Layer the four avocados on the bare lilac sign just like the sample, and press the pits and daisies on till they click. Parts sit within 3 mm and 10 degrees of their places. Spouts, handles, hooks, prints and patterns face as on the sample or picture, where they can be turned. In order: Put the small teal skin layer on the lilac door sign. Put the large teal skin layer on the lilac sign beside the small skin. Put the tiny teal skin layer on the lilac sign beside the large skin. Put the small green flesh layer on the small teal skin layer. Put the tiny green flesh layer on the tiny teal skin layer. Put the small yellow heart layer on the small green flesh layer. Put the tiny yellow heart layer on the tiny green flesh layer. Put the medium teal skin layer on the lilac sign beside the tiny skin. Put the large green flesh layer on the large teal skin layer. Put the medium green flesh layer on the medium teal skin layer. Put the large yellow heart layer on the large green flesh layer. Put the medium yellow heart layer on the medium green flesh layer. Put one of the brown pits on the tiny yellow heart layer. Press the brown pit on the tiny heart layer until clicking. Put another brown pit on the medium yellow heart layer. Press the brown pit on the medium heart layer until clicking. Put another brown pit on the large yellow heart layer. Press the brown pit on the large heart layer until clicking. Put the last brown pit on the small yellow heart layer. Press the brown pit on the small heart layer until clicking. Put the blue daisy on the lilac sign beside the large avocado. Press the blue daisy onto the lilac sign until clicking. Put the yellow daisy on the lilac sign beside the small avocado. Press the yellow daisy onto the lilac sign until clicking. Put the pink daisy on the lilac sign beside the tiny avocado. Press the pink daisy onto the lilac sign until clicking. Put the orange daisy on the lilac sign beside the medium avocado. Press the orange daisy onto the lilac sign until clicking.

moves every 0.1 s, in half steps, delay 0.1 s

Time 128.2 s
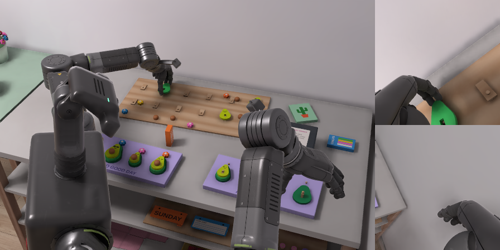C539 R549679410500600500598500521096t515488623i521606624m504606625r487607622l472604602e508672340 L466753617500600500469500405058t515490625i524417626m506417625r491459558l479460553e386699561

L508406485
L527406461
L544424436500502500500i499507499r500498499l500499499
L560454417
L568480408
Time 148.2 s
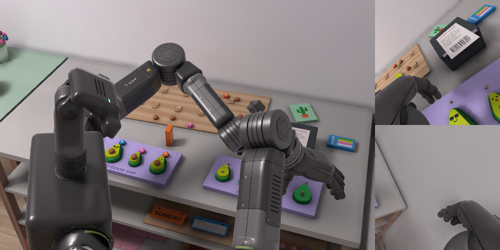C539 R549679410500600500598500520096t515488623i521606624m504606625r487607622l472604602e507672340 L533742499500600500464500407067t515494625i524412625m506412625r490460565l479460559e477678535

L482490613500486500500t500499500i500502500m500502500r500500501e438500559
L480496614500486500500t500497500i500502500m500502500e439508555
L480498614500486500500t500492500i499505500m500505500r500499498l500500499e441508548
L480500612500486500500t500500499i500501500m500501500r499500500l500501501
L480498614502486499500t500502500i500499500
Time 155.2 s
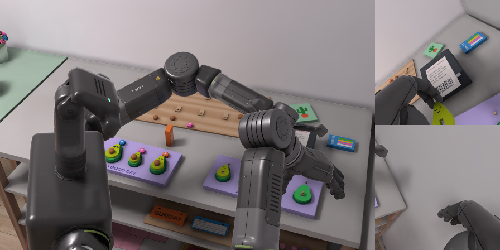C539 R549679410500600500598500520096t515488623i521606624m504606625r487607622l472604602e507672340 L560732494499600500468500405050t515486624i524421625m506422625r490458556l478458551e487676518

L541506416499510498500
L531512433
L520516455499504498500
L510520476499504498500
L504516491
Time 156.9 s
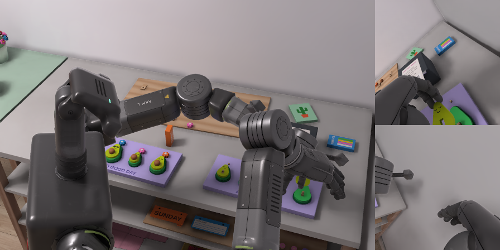C539 R549679410500600500598500521096t515488623i521606624m504606625r487607622l472604602e507672340 L569737476500600500462500408050t515486624i524421625m506422625r490457556l478458551e495682499

L504536499e508518485
L504532499
L501526502
L499520502
L499514502
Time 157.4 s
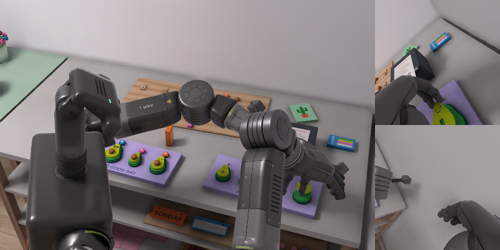C539 R549679410500600500598500520096t515488623i521606624m504606625r487607622l472604602e507672340 L571745476500600500462500408050t515486624i524421625m506422625r490457556l478458551e496686497

L496510501
L496508501
L496510501
L499510502
L499508502t500489499i499506500m501505499
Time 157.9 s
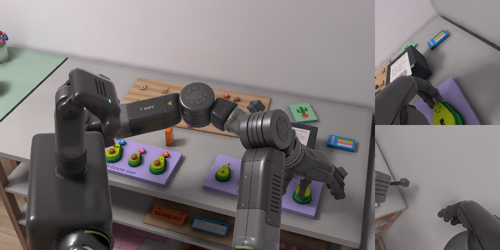C539 R549679410500600500598500521096t515488623i521606624m504606625r487607622l472604602e507672340 L571748476500600500462500408050t515486624i524421625m506422625r490457556l478458551e496688498

Lt500496500i500502500m500502500
L498500501t500501500i500499500m500499500
Lt500501500
Lt500501500i500498500m500498500
Lt500502500i500497500m500497500
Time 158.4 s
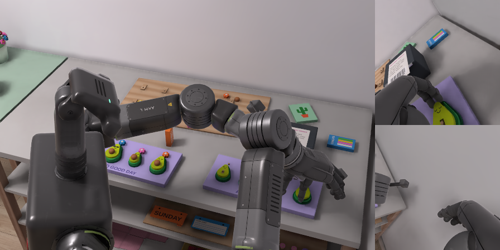C539 R549679410500600500598500521096t515488623i521606624m504606625r487607622l472604602e507672340 L571750476500600500462500408053t515488624i524420625m506421625r490457556l478458551e496689497

Lt500503500i500496500m500496500
Li500498500m500496500
L496498501t500501500m500496500
Lm500498500r500500503l500501501
Lt500499500r500501504l500502505
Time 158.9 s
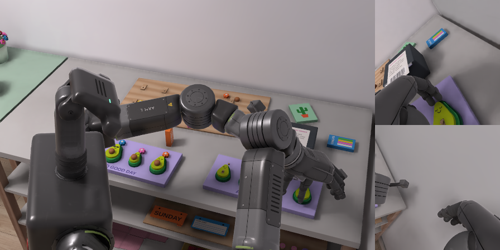C539 R549679410500600500598500521096t515488623i521606624m504606625r487607622l472604602e507672340 L571750476500600500462500408060t515491624i524416625m506416625r490457556l478458551e496689497

Lr500502507l500502504
Ll501501506
Lr500500503
L499490502r500500502l501500504
L499478502r500500502l500500502
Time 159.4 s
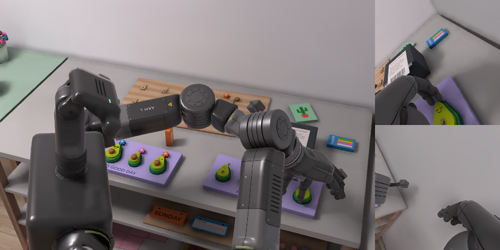C539 R549679410500600500598500521096t515488623i521606624m504606625r487607622l472604602e507672340 L571750476500600500462500408059t515491624i524416625m506416625r490459564l479461558e496689497

L498464501
L496456501r500501501
L496460501r500501501
L496468501
L498480501
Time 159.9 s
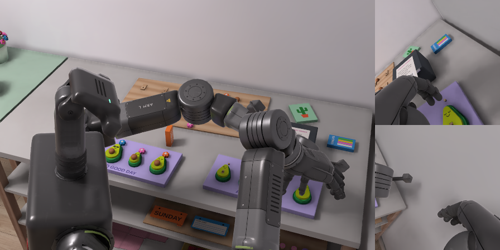C539 R549679410500600500598500521096t515488623i521606624m504606625r487607622l472604602e507672340 L571741476500600500462500408059t515491624i524416625m506416625r490460566l478461559e495685498

hold
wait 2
Li499499500m500501500
L497498503t500505501i498493501m500511497
Lt500513500i495485500m499532479
Lt500518499i494482499m500537461
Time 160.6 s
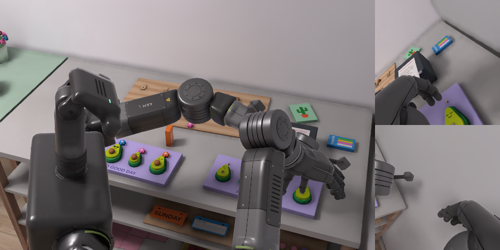C539 R549679410500600500598500520096t515488623i521606624m504606625r487607622l472604602e507672340 L571740476500600500462500408060t515492625i523414626m506419625r490460566l478461559e495684497

Lt500516498i494486498m501526457
Lt500510498i496493498m501510472
hold
Lm500500495
hold
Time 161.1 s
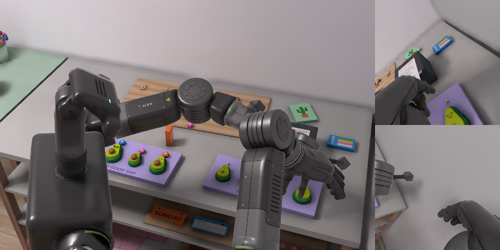C539 R549679410500600500598500521096t515488623i521606624m504606625r487607622l472604602e507672340 L571740476500600500462500408071t515512623i516394624m506457577r490460566l478461559e495684498

L497488505
L494472510e497482503
L486460533500498500500e490472524
L477460567500494500500e482472553
L467472597500492500500t500489502i499505502e474478578
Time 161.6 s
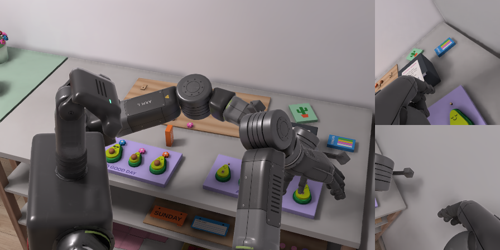C539 R549679410500600500598500521096t515488623i521606624m504606625r487607622l472604602e507672340 L570736478500600500462500408072t515512623i516394624m506456574r490460566l478461559e494681500

L463486612500490500500t500484501i499511501e469490588
L462494617500490500500t500484498i500511501e464496587
L462498617500488500500t500489492i500511497e460494580
L462498615500488500500t500489485i500512489
L462498615500490500500t501490486i501514483
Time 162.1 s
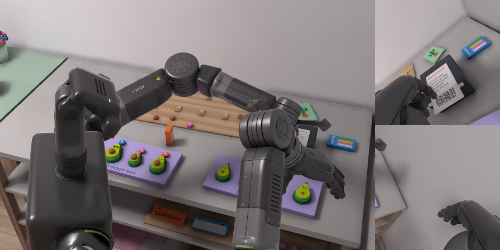C539 R549679410500600500598500521096t515488623i521606624m504606625r487607622l472604602e507672340 L562732505500600500470500405047t515494621i515408625m506456574r490460566l478461559e486677521

L462496615501490502500t501489490i501511486
L462498617501490502500t501489496i501510493e452500559
L464498614500490500500t501492498i501510498
L463498612500490500500t501496499i501505500
L462498615500488500500t500500499i500504500
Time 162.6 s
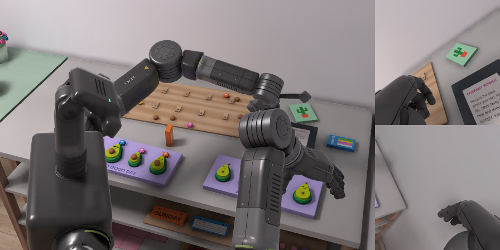C539 R549679410500600500598500521096t515488623i521606624m504606625r487607622l472604602e507672340 L553732534500600500479500402020t517477607i517428608m506456574r490460566l478461559e474677538

L464496614500488500500t500501500i500502500
L462496615500490500500t500499500e458508537
L463496612502490499500t500500499i500502499e463504529
L462498615502490499500t500497499i501504498m500500499r500500499l501500499e466506526
L463496612502490499500t500499500i500501500m500500501r499500500l501500500e469506521
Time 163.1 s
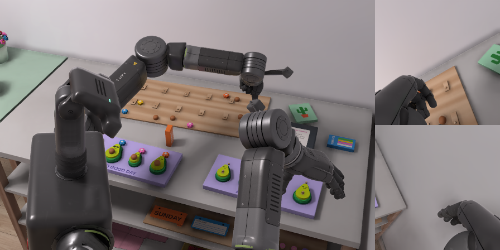C539 R549679410500600500598500520096t515488623i521606624m504606625r487607622l472604602e507672340 L544732564500600500488500401017t517476606i517432608m506456574r490460566l478461559e462680549

L461504613500488500500t500497500i500502500m500500499r500500499
L464510610500488500500t500499501i499498501m500500501r500500501l500500501
L469532596502490499500
L475558574502494499500
L483576544502496499500t500501500i500499500
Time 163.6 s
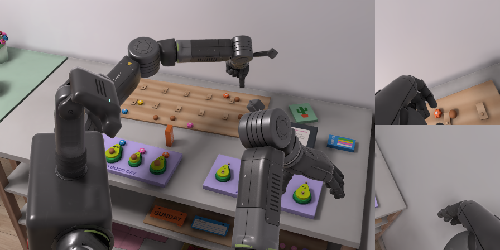C539 R549679410500600500598500521096t515488623i521606624m504606625r487607622l472604602e507672340 L536735592500600500497500400014t517473606i517433608m506456574r490460566l479461560e456684554

L491574519e509530502
L497560503
L499540496
L499522496
hold
